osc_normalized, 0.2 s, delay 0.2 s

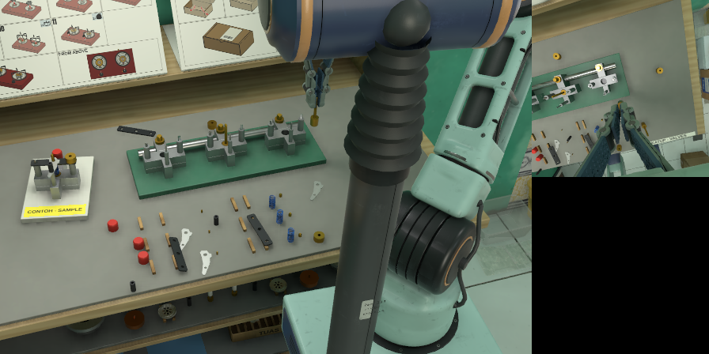R 515 -10 170, -1 0 -100, 7 -100 -1, 4. Camera -565 379 979, 72 -20 -66, -24 -97 2

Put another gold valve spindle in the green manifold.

[0.098, 0.074, -0.158, 0.000, 0.000, 0.000, 1.00]
